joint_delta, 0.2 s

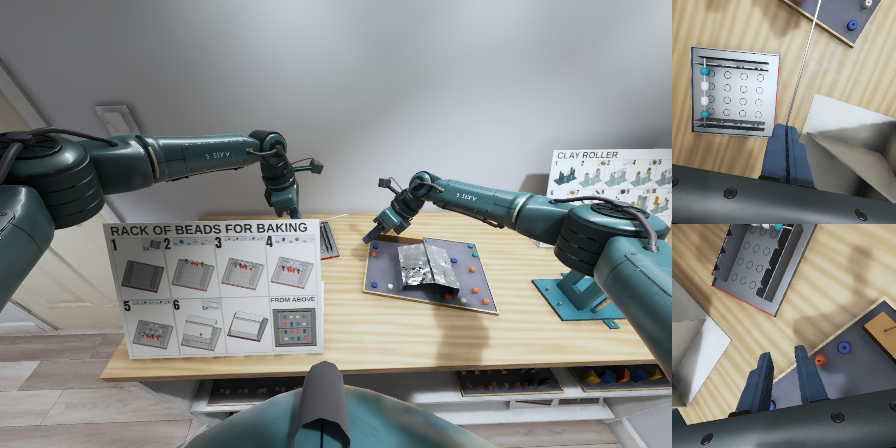R joints 78 29 -95 59 -64 57 -29, 601 -120 96, 9 54 -84, 75 -59 -30, 24. L joints 96 17 -110 62 -67 68 -46, 582 71 170, 2 -21 -98, -100 -7 0, 1. Torso joints 485. Base. Camera 114 -4 572, 76 -3 -65, -4 -100 0

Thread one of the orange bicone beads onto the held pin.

R503488475499448478466500 L500500500500500500500499 B500500500
